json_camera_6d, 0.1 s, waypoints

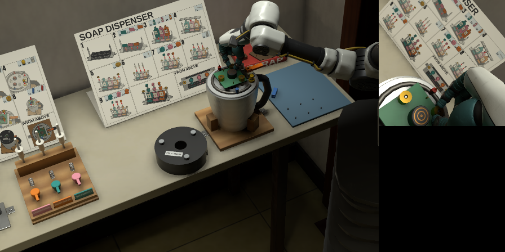R 123 -176 1810, 8 72 69, -72 -43 54, 3, tips 14 35 123, 16 60 124, 7 45 63, -10 43 56, -22 41 51. Base. Camera 2150, -7 -71 -70
{"arm": {"position": [0.123, -0.176, 1.810], "rotation": [-0.689, 0.537, -0.487, -0.720, -0.433, 0.542], "gripper": 0.003, "thumb": [0.014, 0.035, 0.123], "index": [0.016, 0.060, 0.124], "middle": [0.007, 0.045, 0.063], "ring": [-0.010, 0.043, 0.056], "little": [-0.022, 0.041, 0.051]}, "base": [0.000, 0.000, 0.000]}

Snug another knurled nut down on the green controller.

{"arm": {"position": [0.124, -0.176, 1.812], "rotation": [-0.734, 0.513, -0.445, -0.674, -0.468, 0.572], "gripper": 0.000, "thumb": [0.024, 0.066, 0.108], "index": [0.022, 0.032, 0.111], "middle": [0.007, 0.045, 0.063], "ring": [-0.011, 0.043, 0.056], "little": [-0.021, 0.041, 0.051]}, "base": [0.000, 0.000, -0.001]}
